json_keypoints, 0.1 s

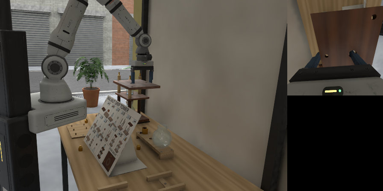R 419 -245 1078, -1 -1 -100, -89 46 0, 94. Base. Camera -592 -984 1293, 79 57 -22, 59 -81 3
{"arm": {"points": [419.9, -243.7, 1198.2, 470.0, -270.5, 1078.2, 368.5, -218.7, 1078.3]}, "base": [0.0, 0.0, 0.000]}

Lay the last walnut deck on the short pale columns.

{"arm": {"points": [464.4, -208.0, 1207.3, 510.8, -231.3, 1087.2, 417.7, -184.7, 1087.4]}, "base": [0.2, 0.0, 0.000]}
